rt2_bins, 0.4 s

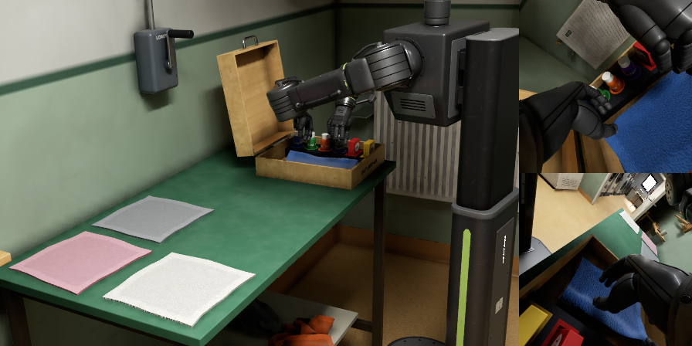R 408 -110 914, 0 0 -100, -20 98 0, 26, tips 12 20 104, 20 58 105, 5 59 105, -8 34 55, -18 33 50. L 544 -85 914, -2 8 -100, -19 98 9, 26, tips 12 -20 105, 20 -59 105, 5 -59 105, -8 -34 55, -18 -33 50. Base. Camera -711 1574 1532, 62 -71 -33, -76 -65 -4

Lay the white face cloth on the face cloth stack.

0 126 134 129 128 128 128 160 128 126 128 128 130 128 128 130 128 128 128 128 128 128 128 127 134 129 128 128 128 162 128 130 128 128 126 128 128 126 128 128 128 128 128 128 128 128 128 128
